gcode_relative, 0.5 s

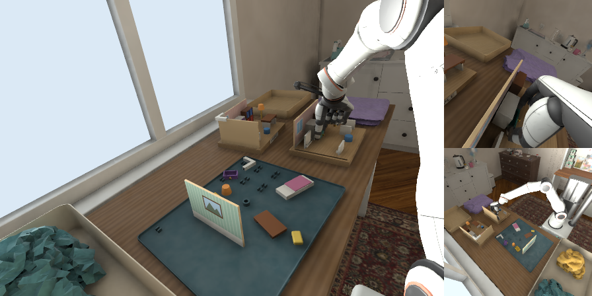R 426 -643 51, 19 0 -98, 1 -100 0, 27, tips 21 34 176, 21 101 178, 9 64 89, -15 61 79, -31 59 72. Base. Camera 168 229 486, 60 -65 -47, -78 -61 -14

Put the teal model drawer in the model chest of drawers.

G91 G1 X6.2 Y-0.3 Z-0.4 A0.0 B0.0 C0.0 S12.2
